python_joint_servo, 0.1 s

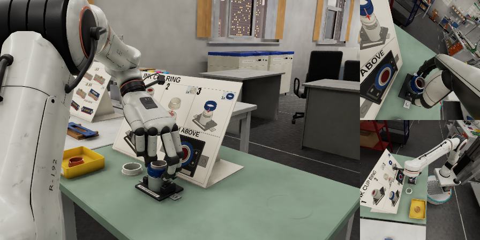R joints -29 27 77 -72 133 91, 560 158 63, 0 0 -100, -37 -93 0, 71, tips 22 21 177, 34 113 178, 9 113 178, -14 59 90, -31 56 82. Torso joints 296. Camera -11 -232 371, 84 48 -26, 50 -87 1
arm.servo_j([-0.499, 0.464, 1.344, -1.259, 2.319, 1.588])
arm.gripper.move(0.071)
arm.move_thumb(0.022, 0.021, 0.177)
arm.move_index(0.034, 0.113, 0.178)
arm.move_middle(0.009, 0.113, 0.178)
arm.move_ring(-0.014, 0.059, 0.090)
arm.move_little(-0.031, 0.056, 0.082)
torso.move(0.296)

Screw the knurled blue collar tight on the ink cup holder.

arm.servo_j([-0.546, 0.338, 1.522, -1.210, 2.011, 1.503])
arm.gripper.move(0.077)
arm.move_thumb(0.022, 0.018, 0.177)
arm.move_index(0.034, 0.115, 0.178)
arm.move_middle(0.009, 0.115, 0.178)
arm.move_ring(-0.014, 0.058, 0.093)
arm.move_little(-0.031, 0.057, 0.084)
